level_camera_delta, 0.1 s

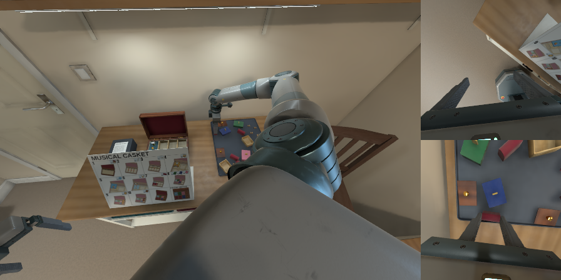R 36 725 661, 1 100 0, 5 0 -100, 52. L -550 580 7, 0 100 0, 64 0 76, 128. Base. Head -50 52. Camera 769, 0 79 61, 100 0 0

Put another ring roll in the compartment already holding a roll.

R495474496500506500488 L500500500500500500500 B500500500
